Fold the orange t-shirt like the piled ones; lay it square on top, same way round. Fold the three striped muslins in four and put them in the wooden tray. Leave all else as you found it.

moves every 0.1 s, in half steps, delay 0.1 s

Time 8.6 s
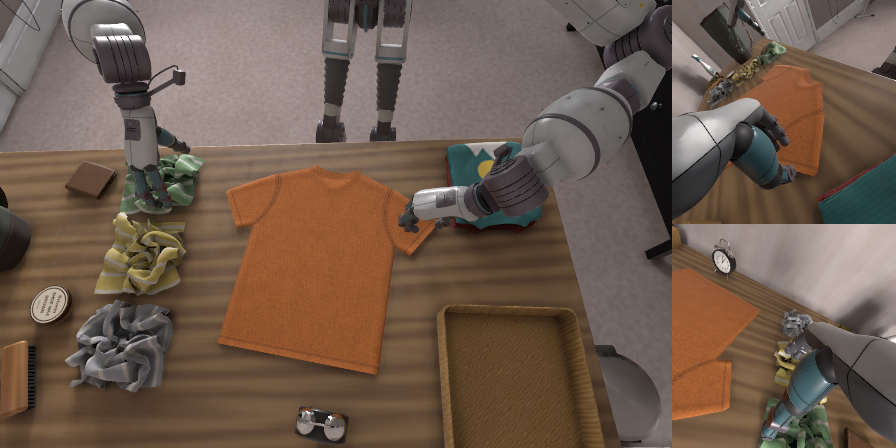C566 R395677361508600500482502402119t521486652i530630654m506630655e336639486 L540701339500600500600500491036t521470653i530414655m506414654e648644408

R554508491502500469500e506514491
R561508489502500463500e507518490
R568502488504500459500e508518486
R572500486505502455500e508520486
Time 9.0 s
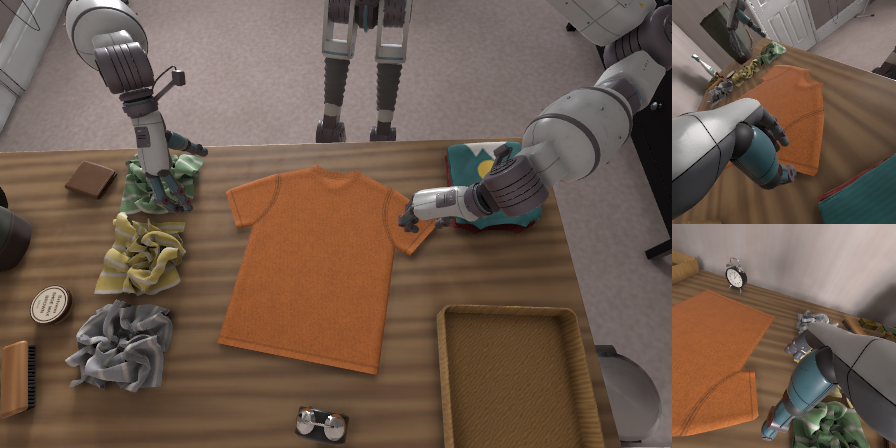C566 R407679359530595502484507402119t521486652i530630654m506630655e338642484 L540701339500600500600500491036t521470653i530414655m506414654e648644408

R575490483505502449500e510520487
R578486483506504445500e511524486
R578478480508506443500e512526484
R576470476508510440500e512526481
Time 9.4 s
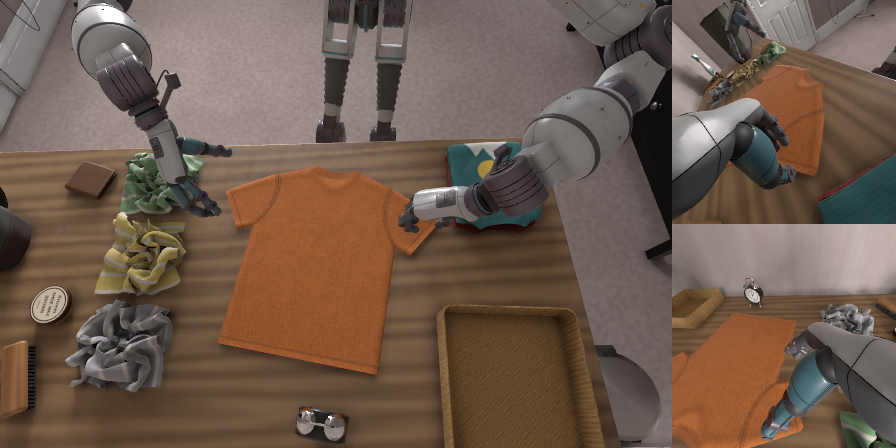C566 R423677356560580505487516402119t521486652i530630654m506630655e340647480 L540701339500600500600500491036t521470653i530414655m506414654e648644408

R573462471509510436500e514528480
R567454465512512433500e517528474
R560446461515514430500e518528476
R550444454517518428500e519530474
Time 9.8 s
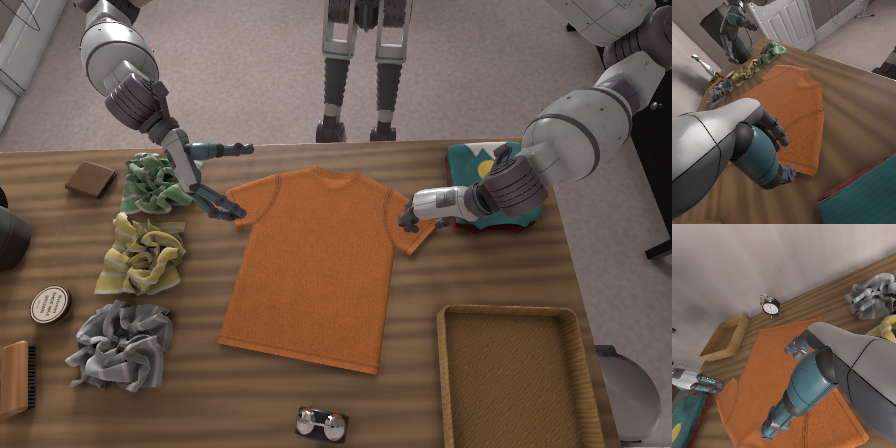C566 R439668351588548505490528404119t521486652i530630654m506630655e342652476 L540701339500600500600500491036t521470653i530414655m506414654e648644408

R540442447519520426500e521532473
R527440437520522425500e522532469
R514438428523524425500e525532466
R502444421524526423500e528534463
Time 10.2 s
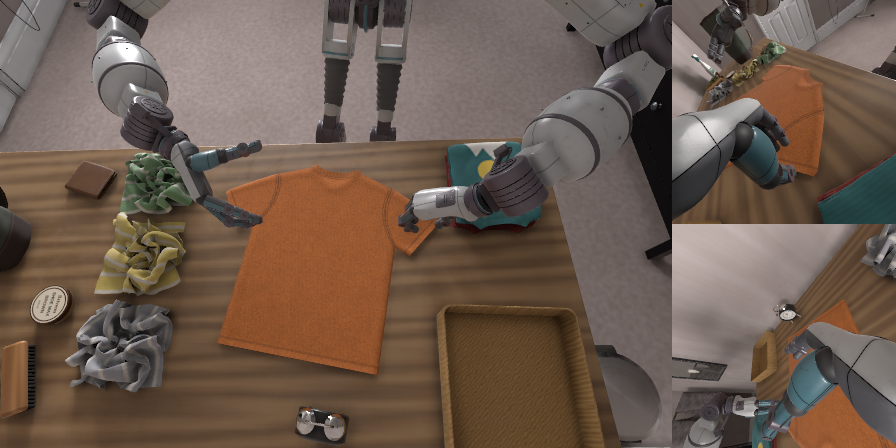C566 R448654340600500496496543410119t521486652i530630654m506630655e346658470 L540701339500600500600500491036t521470653i530414655m506414654e648644408

R490450412526528425500e531534460
R480460403529530425500e533536454
R473470396529532425500e537534450
R466486392531534427500e542532446
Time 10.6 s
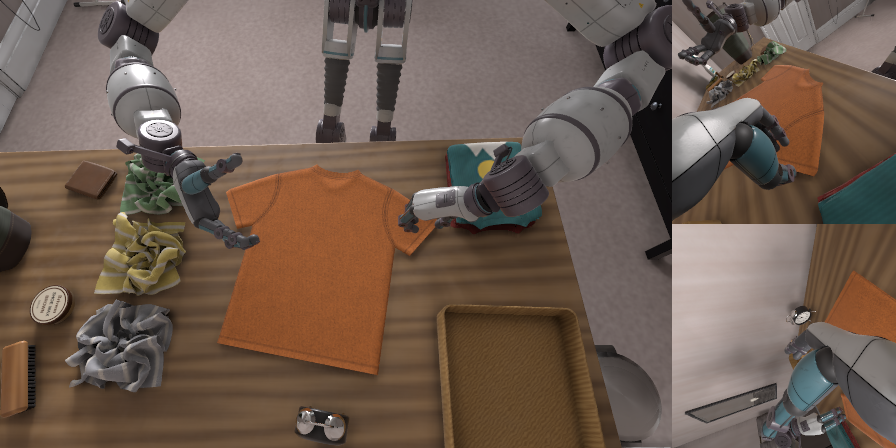C566 R446641322585453475508558419119t521486652i530630654m506630655e352665461 L540701339500600500600500491036t521470653i530414655m506414654e648644408

R464504390534534430500e543530441
R467524390539534434500e546530439
R473546393544534437500e547526434
R482562398547534440500
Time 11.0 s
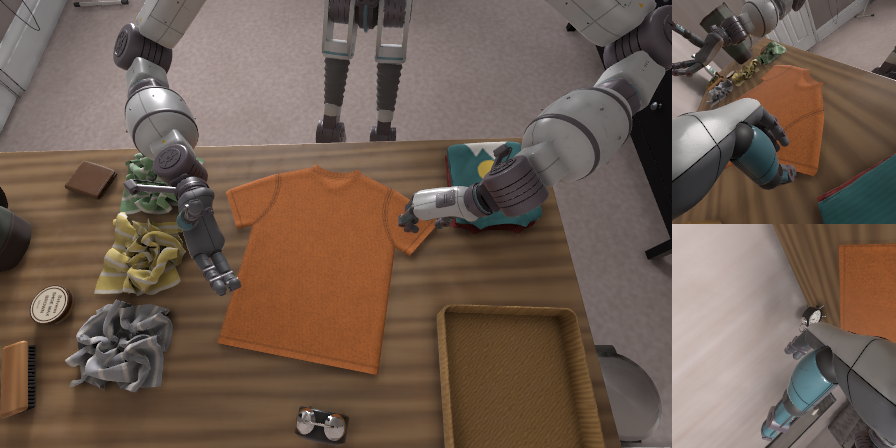C566 R438641299547430447522568430119t521486652i530630654m506630655e361672450 L540701339500600500600500491036t521470653i530414655m506414654e648644408

R493582407552532444500e553518431
R507596415556530445500e554512430
R519606423560526447500e556508428
R529612430561524448500e560504424
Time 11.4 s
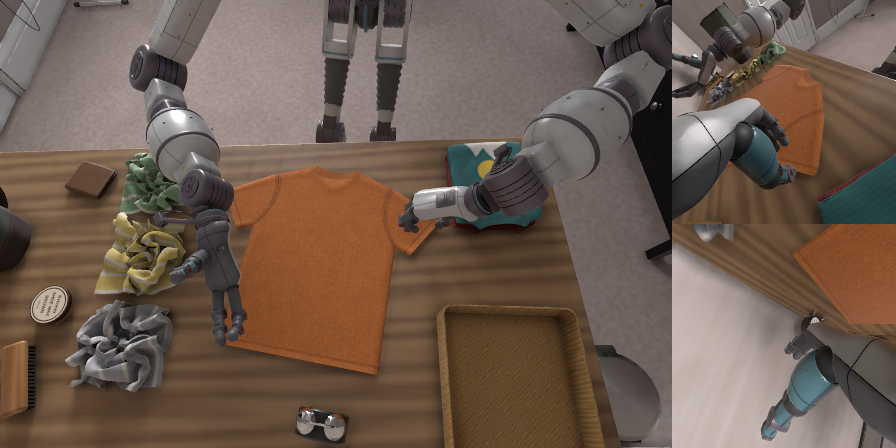C566 R434656278506442419538577448119t521486652i530630654m506630655e372677437 L540701339500600500600500491036t521470653i530414655m506414654e648644408

R537612436563522447500e561498420
R544608440564524442500e567490414
R549598441564526440500e571482410
R552584444561528440500e574472407
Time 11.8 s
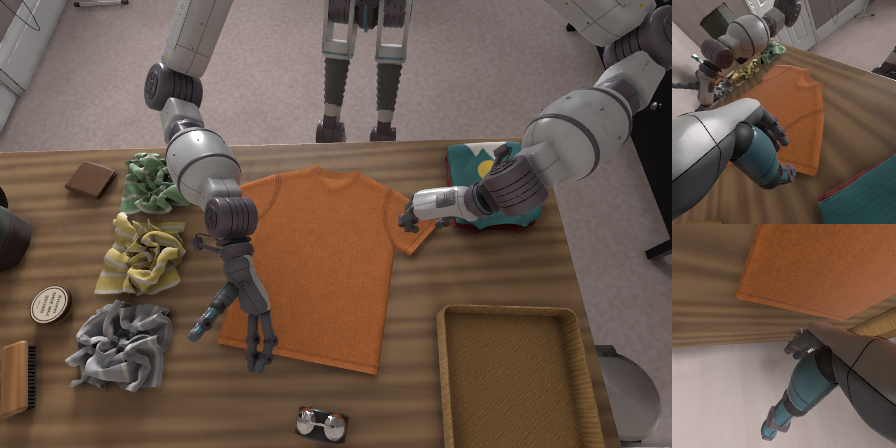C566 R439681265477483404561574473119t521486652i530630654m506630654e385677422 L540701339500600500600500491036t521470653i530414655m506414654e648644408

R556568451559528440500e574466410
R562554459556530440500e574462415
R567540468553530443500e572458420
R573528476552530447500e571454427
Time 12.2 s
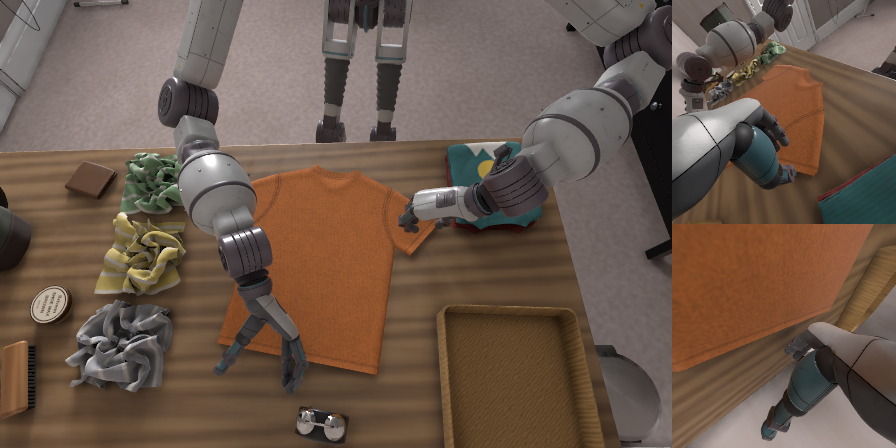C566 R448696256464528411582555484119t521486652i530630654m506630654e400672404 L540701339500600500600500491036t521470653i530414655m506414654e648644408

R579518485549528450500e568452433
R585508493546526455500e567452440
R585502502545524460500e566454447
R584492506542522463500e562454451
